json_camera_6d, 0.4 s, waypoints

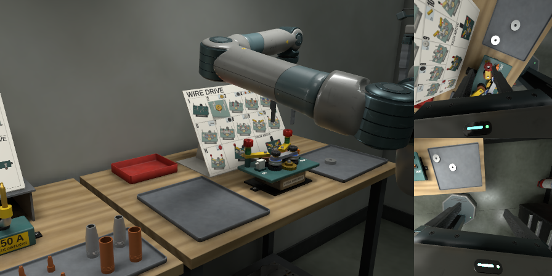R 696 -203 1333, -1 96 28, 89 -12 44, 128. L 250 -62 1324, -2 96 28, 94 11 -31, 52. Base. Camera 499, 1 -96 -29
{"right": {"position": [0.696, -0.203, 1.333], "rotation": [-0.459, -0.257, 0.851, 0.888, -0.118, 0.444], "gripper": 0.128}, "left": {"position": [0.250, -0.062, 1.324], "rotation": [0.331, -0.262, 0.906, 0.943, 0.110, -0.313], "gripper": 0.052}, "base": [0.000, 0.000, 0.000]}

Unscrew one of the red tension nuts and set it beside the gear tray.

{"right": {"position": [0.697, -0.203, 1.333], "rotation": [-0.459, -0.258, 0.850, 0.889, -0.122, 0.442], "gripper": 0.128}, "left": {"position": [0.267, -0.024, 1.331], "rotation": [0.505, -0.239, 0.829, 0.863, 0.151, -0.482], "gripper": 0.052}, "base": [0.000, 0.000, 0.000]}
